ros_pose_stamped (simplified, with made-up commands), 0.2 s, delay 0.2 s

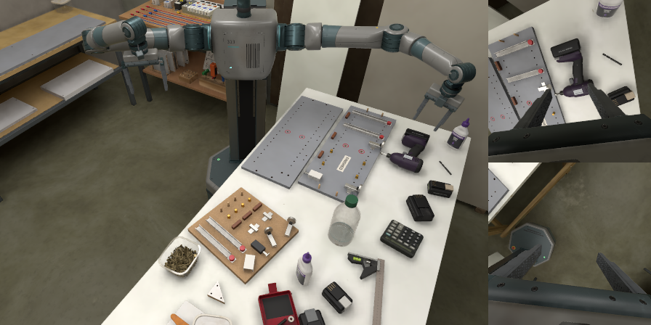R 404 -388 1163, 0 0 -100, 18 -98 0, 128. L 442 789 1025, -12 -11 -99, 61 77 -16, 83. Base. Camera 1630 66 1971, -70 -4 -71, -3 100 -2
right_pose: {position: {x: 0.4035, y: -0.3879, z: 1.1633}, orientation: {x: -0.996, y: -0.088, z: -0.002, w: 0.001}}
right_gripper: {position: 0.1280}
left_pose: {position: {x: 0.4418, y: 0.7890, z: 1.0246}, orientation: {x: -0.328, y: -0.941, z: 0.072, w: 0.041}}
left_gripper: {position: 0.0835}
base: {forward: 0.0000, left: 0.0000, turn_left: 0.000}

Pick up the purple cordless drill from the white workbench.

right_pose: {position: {x: 0.4036, y: -0.3877, z: 1.1633}, orientation: {x: -0.996, y: -0.088, z: -0.001, w: 0.001}}
left_pose: {position: {x: 0.4369, y: 0.7986, z: 0.9364}, orientation: {x: -0.320, y: -0.944, z: 0.073, w: 0.040}}
base: {forward: 0.0001, left: -0.0002, turn_left: 0.000}
